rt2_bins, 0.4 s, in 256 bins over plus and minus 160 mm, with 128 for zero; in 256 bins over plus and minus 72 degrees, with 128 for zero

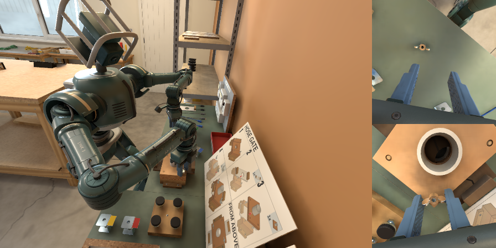R 441 -140 78, 0 1 -100, 39 92 1, 32. L 312 117 101, 0 0 -100, -56 83 0, 44. Base. Camera 543 -616 606, -18 83 -53, 97 25 6

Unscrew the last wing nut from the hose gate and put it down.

0 128 129 129 127 128 168 255 128 128 128 128 128 128 154 128 128 128
